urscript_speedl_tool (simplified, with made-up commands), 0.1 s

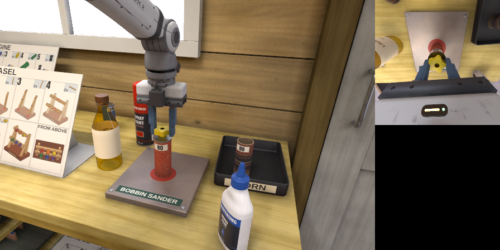R -56 268 561, 1 100 0, 98 -1 -22, 37. Camera 418, 1 41 91, 100 -2 0

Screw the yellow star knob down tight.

speedl(in_tool([0.004, 0.006, 0.001, 0.00, 0.00, 0.03]), a=5)
rq_move(138)
